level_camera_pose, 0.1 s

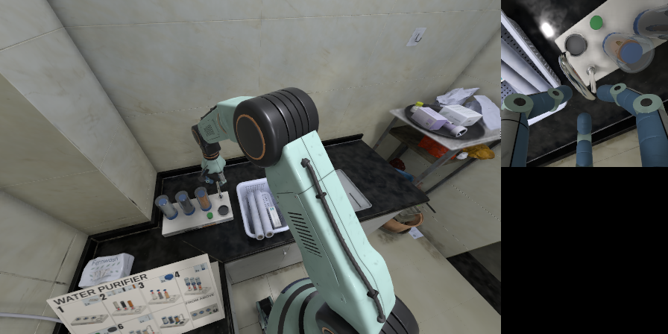R -147 584 455, 0 100 0, -68 0 74, 34, tips 0 -25 147, 22 13 147, -22 12 147. Base. Head -16 48. Camera 827, 0 74 67, 100 0 0
R463646364500600500432500574034t500500500i500500500m500500500 B500500500 E500500

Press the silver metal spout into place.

R463645361500600500432500574023t500505500i495497500m505497500
